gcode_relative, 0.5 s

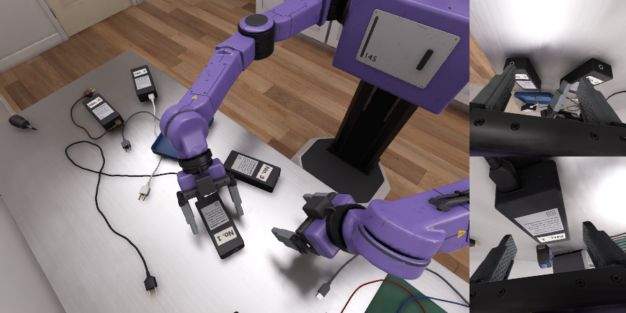R 736 -70 53, 27 58 -77, -91 42 0, 94. L 639 62 102, -2 -57 -82, 100 -4 0, 87. Camera 826 115 594, -36 -41 -84, -69 72 -6

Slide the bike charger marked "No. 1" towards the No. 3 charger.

T1 G91 G1 X1.9 Y3.6 Z-10.4 A0.0 B0.0 C0.0 S94.0
